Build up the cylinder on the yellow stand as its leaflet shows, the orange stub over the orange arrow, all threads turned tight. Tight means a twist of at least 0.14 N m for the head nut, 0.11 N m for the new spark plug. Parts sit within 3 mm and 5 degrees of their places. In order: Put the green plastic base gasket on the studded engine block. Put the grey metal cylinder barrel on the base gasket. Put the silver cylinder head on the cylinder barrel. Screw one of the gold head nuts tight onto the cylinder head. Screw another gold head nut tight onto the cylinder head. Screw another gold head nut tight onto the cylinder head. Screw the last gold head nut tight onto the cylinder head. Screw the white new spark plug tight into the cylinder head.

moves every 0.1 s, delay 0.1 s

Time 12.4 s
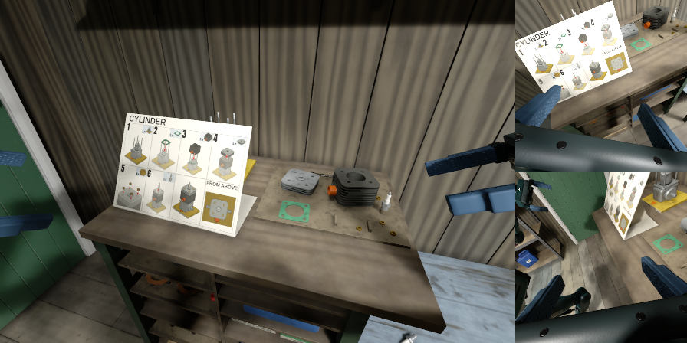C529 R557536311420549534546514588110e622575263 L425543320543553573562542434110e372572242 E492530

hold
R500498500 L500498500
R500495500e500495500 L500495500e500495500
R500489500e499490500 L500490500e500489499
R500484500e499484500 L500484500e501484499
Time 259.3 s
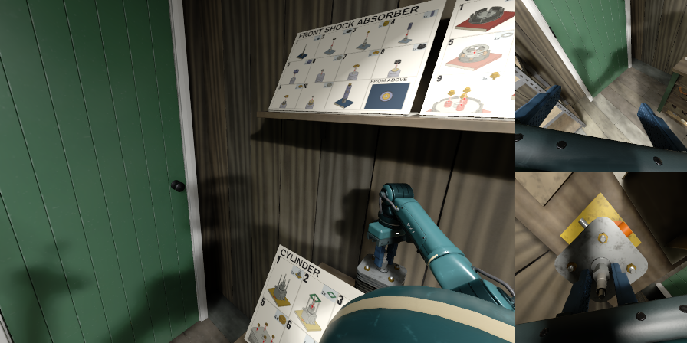C516 R596612391500600500404500473030e589577319 L383548245483553583591542492110e396576151 E450517

R500500500500452500500
R500500500500448500500
R500500500500448500500
R500500500500447500500
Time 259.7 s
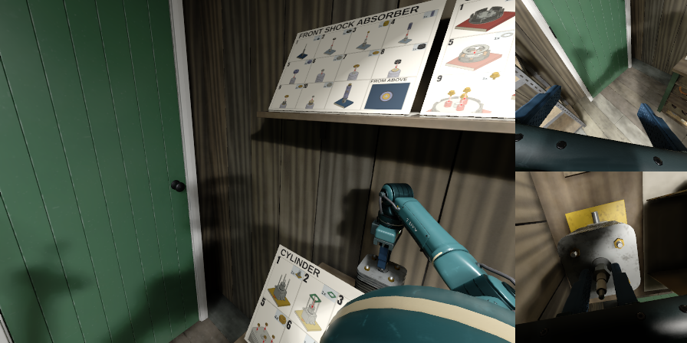C516 R596612391500600500431500428030e592574318 L383548245483553583591542492110e396576151 E450517

R500500500500447500500
R500500500500447500500
R500500500500446500500
R500500500500447500500
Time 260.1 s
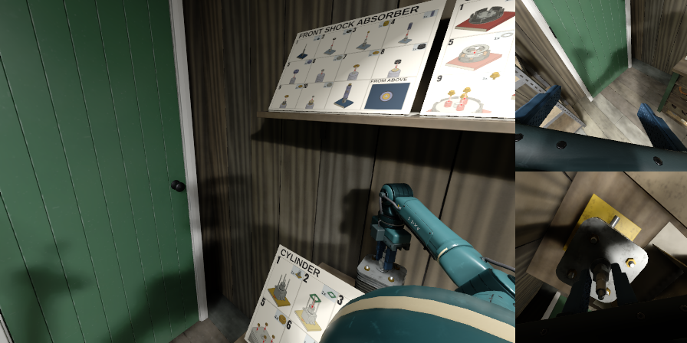C516 R596612391500600500504500400030e593571317 L383548245483553583591542492110e396576151 E450517

R500500500500448500500
R500500501500447500500
R500500500500447500500
R500500500500447500500
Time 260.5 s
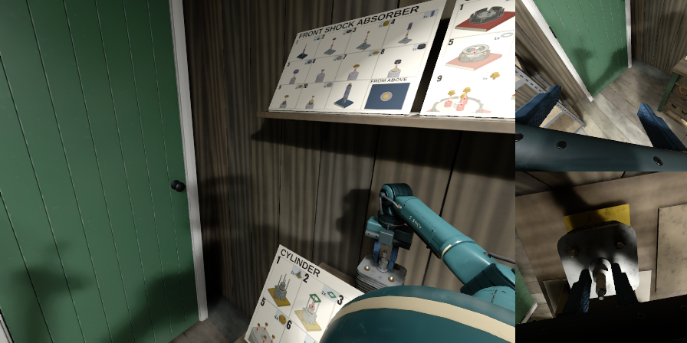C516 R596612391500600500575500434030e595568317 L383548245483553583591542492110e396576151 E450517

R500500500500447501500
R500499500500447501500
R500500500500447500500
R500500500500448500500
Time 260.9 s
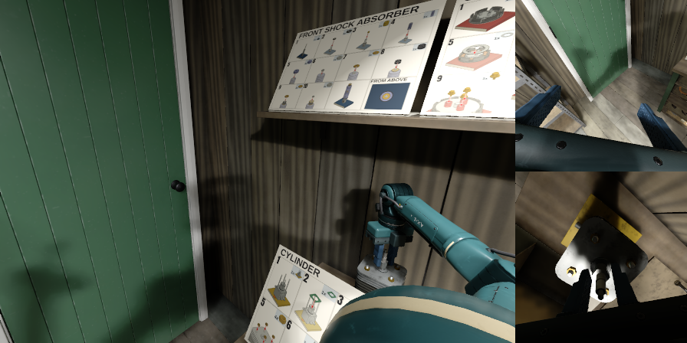C516 R596612391500600500600500508030e596566316 L383548245483553583591542492110e396576151 E450517

R500500500500447500500
R500500500500447500500e499502501
R500500500500448500500
R500501500500447500500
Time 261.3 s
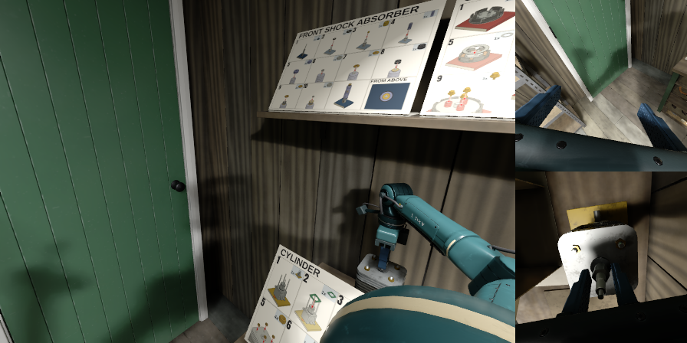C516 R596612391500600500563499578030e596565316 L383548245483553583591542492110e396576151 E450517

R500500500500447500500
R500499500500448500500e499503501
R500500500500448500500
R500501500499447500500
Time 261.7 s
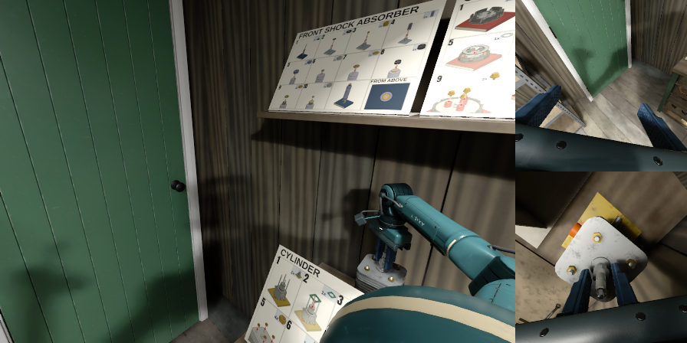C516 R596611391501600501478500598030e596565316 L383548245483553583591542492110e396576151 E450517

R500500500499458500500
R500500500500480500500
hold
hold
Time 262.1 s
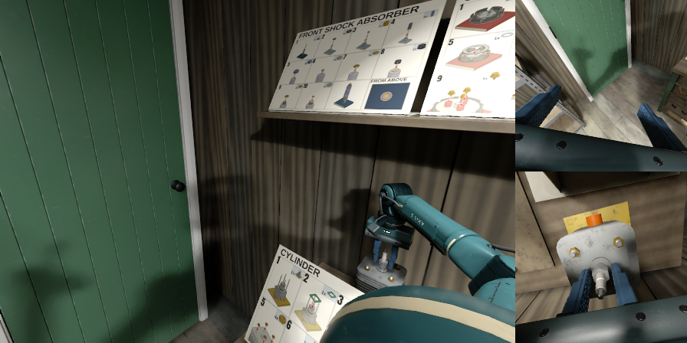C516 R596612391500600500428500570030e596564316 L383548245483553583591542492110e396576151 E450517

R500500500500500500470
hold
hold
hold
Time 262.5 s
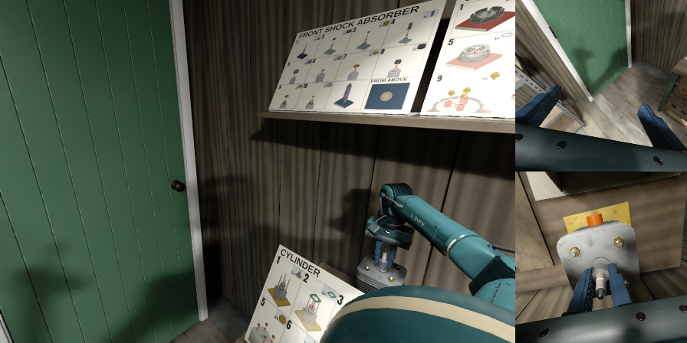C516 R596612391501600500428500569021e596564316 L383548245483553583591542492110e396576151 E450517

R500500500500513500500
R500500500500534500500
R500500500500548500500
R500500500500552500500
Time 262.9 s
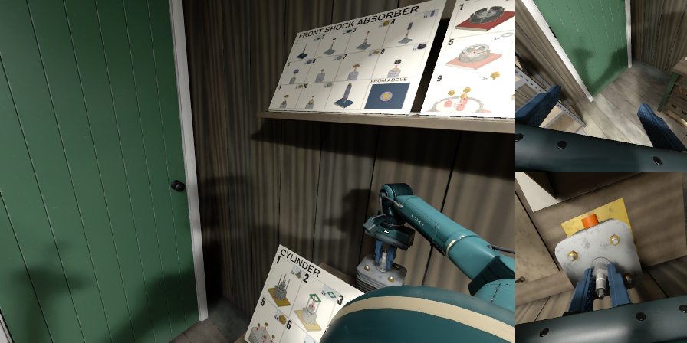C516 R596612391501600500447500585020e596565316 L383548245483553583591542492110e396576151 E450517

R500500500500552500500
R500500500500553500500
R500500500501553500500e497509500
R500500500501553500500
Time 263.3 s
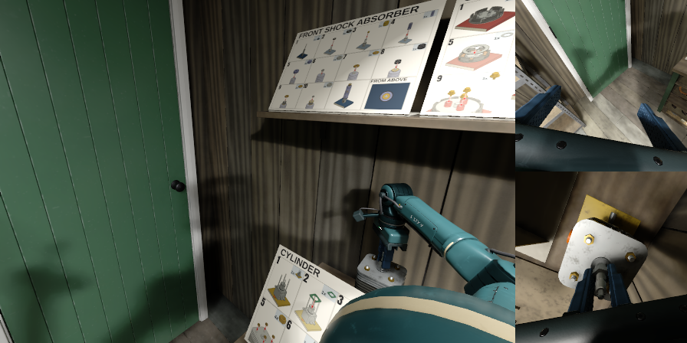C516 R596612391500600500513500599020e595567316 L383548245483553583591542492110e396576151 E450517

R500500500500552500500
R500500500500553500500
R500500500500553500500
R500500501500553500500
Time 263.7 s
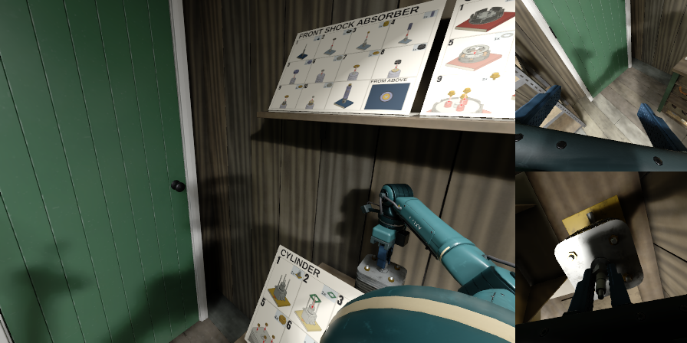C516 R596612391500600500586500550020e594570317 L383548245483553583591542492110e396576151 E450517

R500500501500553499500
R500500501500553499500
R501500501500553500500
R501500500500552499500
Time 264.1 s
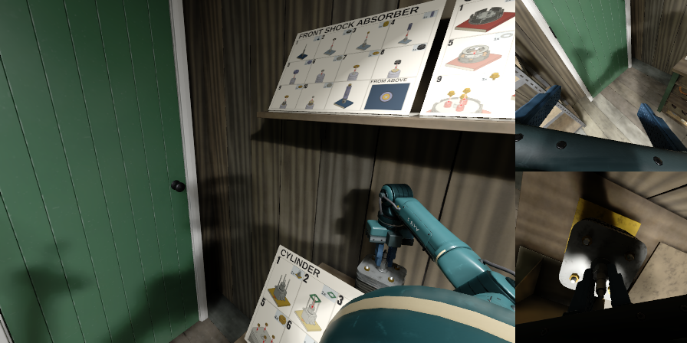C516 R596612391500600500598500482020e592573318 L383548245483553583591542492110e396576151 E450517

R501500500500553499500e498503500
R501500501500553500500
R501500501500552499500e500499501
R501500500500553499500
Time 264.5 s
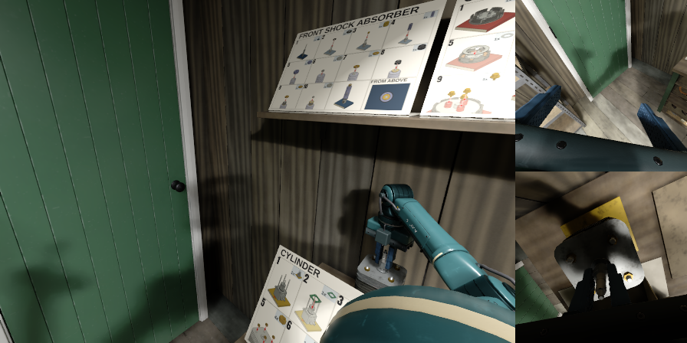C516 R596612391500600500555500417020e591575318 L383548245483553583591542492110e396576151 E450517

R501500500500553499500e502498499
R501500500500553499500
R501500500500553500500e499501501
R501500500500553500500e501498500
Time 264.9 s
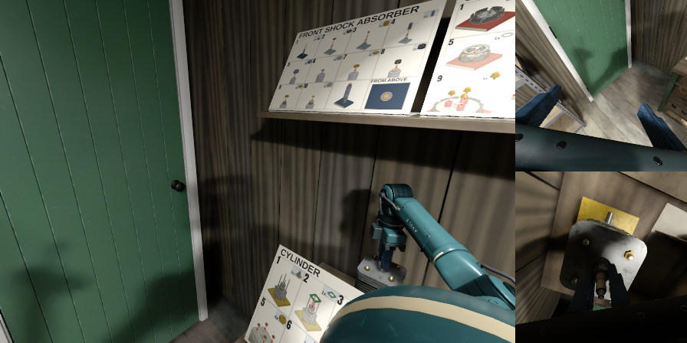C516 R596612391500600500479500402020e591574318 L383548245483553583591542492110e396576151 E450517

R501500500500553499500
R501500500500553500500
R501499500500541500500
R501499500500520499500
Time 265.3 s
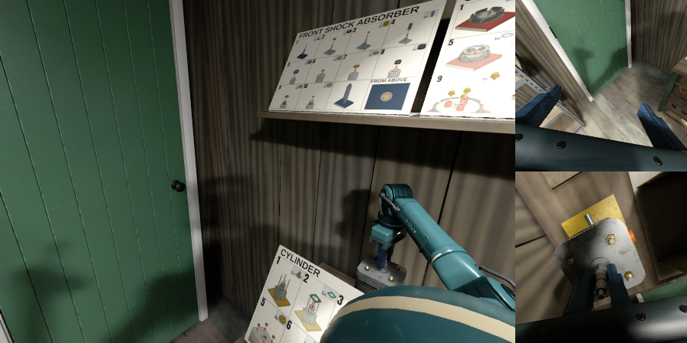C516 R596612391500600501410500457020e591576318 L383548245483553583591542492110e396576151 E450517

hold
hold
R501499500500499500510
hold
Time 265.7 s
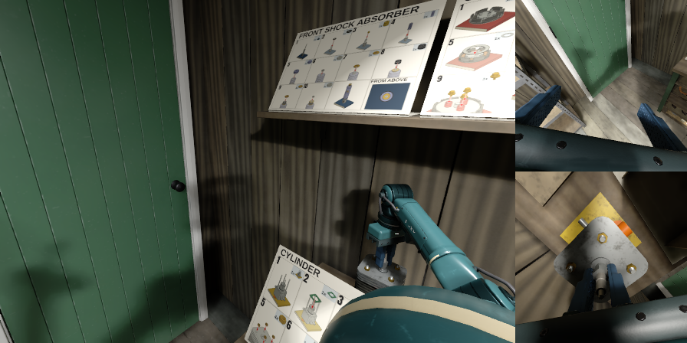C516 R596612391500600500404500473020e590576318 L383548245483553583591542492110e396576151 E450517

R500500500
hold
R500500500500496499500
R500500500500478500500
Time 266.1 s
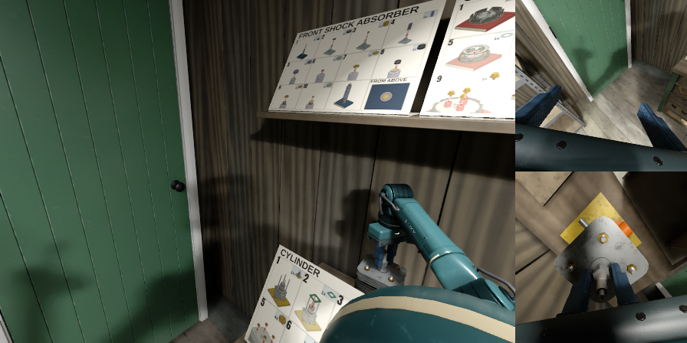C516 R596612391500600500404500473030e590576318 L383548245483553583591542492110e396576151 E450517

R500500500500458500500
R500500500500449500500
R500500500499447500500
R500500500500447500500
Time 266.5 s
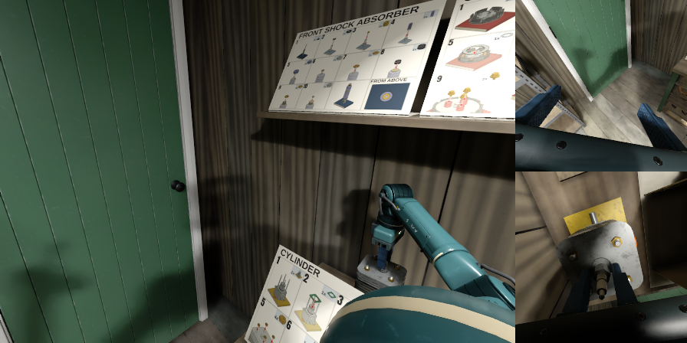C516 R596612391500600501431501428030e592574318 L383548245483553583591542492110e396576151 E450517

R500500500500448500500
R500500500500447500500
R500500500500447500500
R500500500500448500500
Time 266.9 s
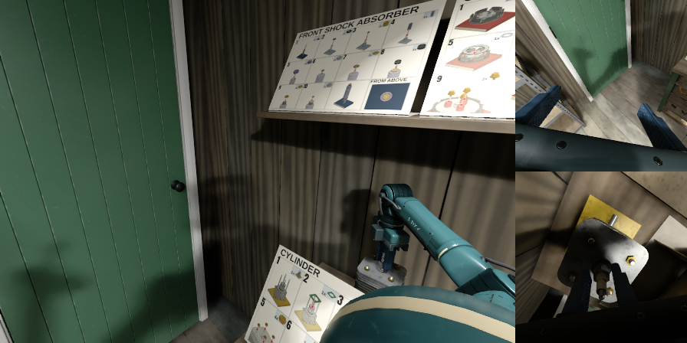C516 R596612391500600500505500400030e594571317 L383548245483553583591542492110e396576151 E450517

R499499500500447500500
R500500500500447500500
R500500500500447500500
R500500500500448500500
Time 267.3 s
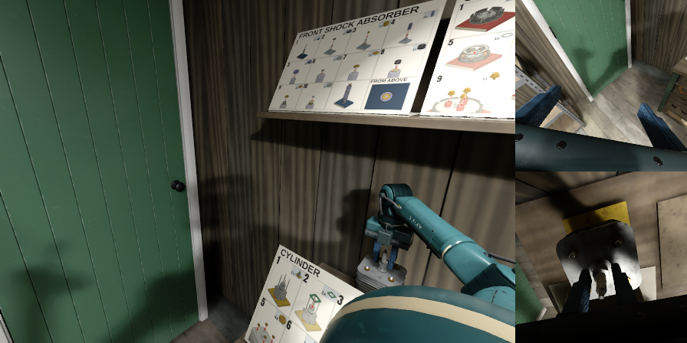C516 R596612391500600500575500434030e595568316 L383548245483553583591542492110e396576151 E450517

R500500500500447500500
R500500500500447500500
R500500500500447500500
R500500500500448500500
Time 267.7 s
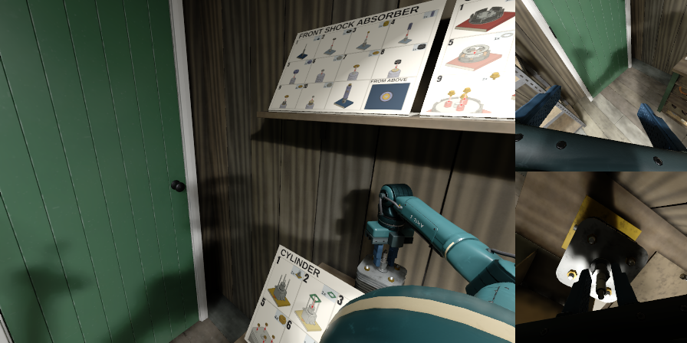C516 R596612391501600500600499499030e596566316 L383548245483553583591542492110e396576151 E450517

R500500500500447500500e500501499
R500500500500448500500
R500500500499448500500
R500500500499448500500
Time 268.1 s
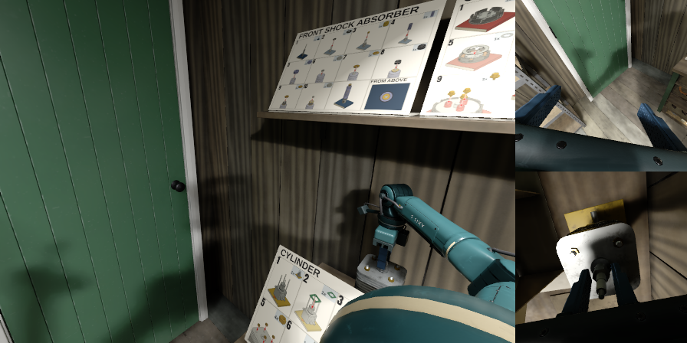C516 R596612391501600501563499578030e596565316 L383548245483553583591542492110e396576151 E450517

R500500500500447500500e499503500
R500500500500447500500
R500500500500447500500
R500500500500447500500
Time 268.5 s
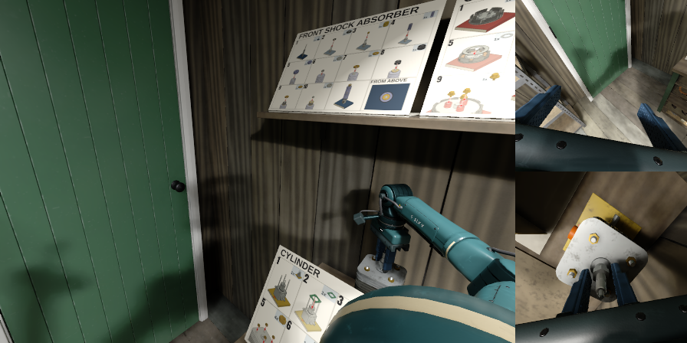C516 R596612391501600501498499600030e596565316 L383548245483553583591542492110e396576151 E450517

R500500500499451500500
R500500500499470500500
R500500500500490500500
hold
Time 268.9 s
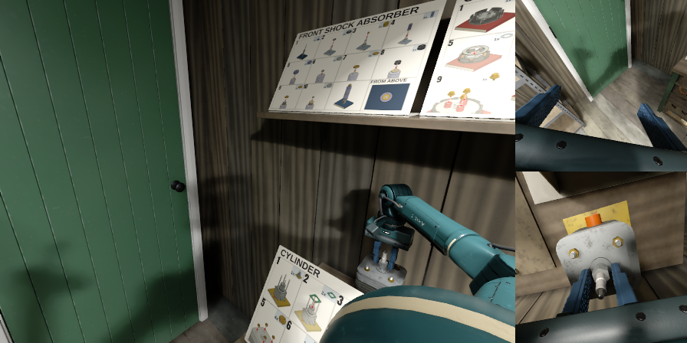C516 R596612391500600500430500571030e596564316 L383548245483553583591542492110e396576151 E450517

R500500500500500500470
hold
R500500500
hold
